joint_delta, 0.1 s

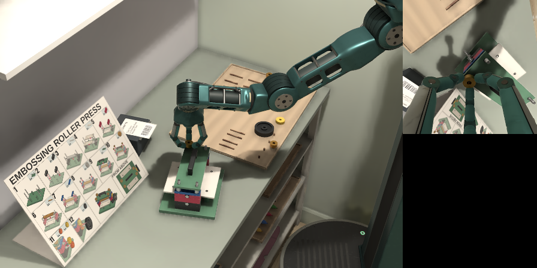R joints -17 51 52 -41 -107 -91, 614 95 137, 0 1 -100, -12 99 1, 24, tips 0 -22 151, 17 10 151, -17 10 151. Torso joints 695. Base. Camera 451 1415 1303, 7 -76 -65, -99 -10 1

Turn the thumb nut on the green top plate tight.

R502419664535620220499t500500500i500500500m500499500 B500500500
